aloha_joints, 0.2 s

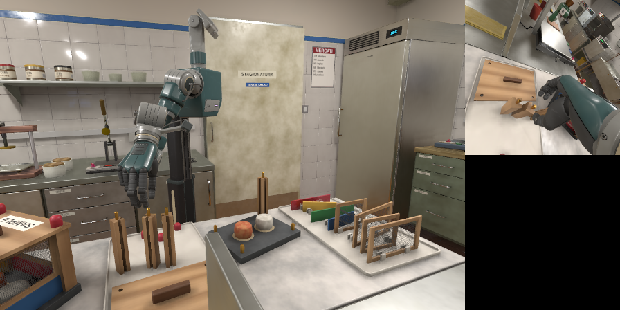R joints -11 26 55 113 11 -92 25, 274 -603 191, 0 -1 -100, 36 -93 1, 40, tips 15 19 124, 24 74 125, 6 74 126, -10 40 66, -22 39 60. Torso joints 892. Base. Camera 717 -1018 406, -43 88 -19, 90 44 -2
[-0.198, 0.461, 0.961, 1.977, 0.195, -1.600, 0.439, 0.42, 0.015, 0.019, 0.124, 0.024, 0.074, 0.125, 0.006, 0.074, 0.126, -0.010, 0.040, 0.066, -0.022, 0.039, 0.060, 0.892, 0.000, 0.000, 0.000]

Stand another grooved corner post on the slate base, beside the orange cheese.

[-0.198, 0.439, 0.952, 1.953, 0.183, -1.564, 0.445, 0.42, 0.015, 0.019, 0.125, 0.024, 0.075, 0.126, 0.006, 0.075, 0.126, -0.010, 0.040, 0.066, -0.021, 0.039, 0.060, 0.892, 0.000, 0.000, 0.000]
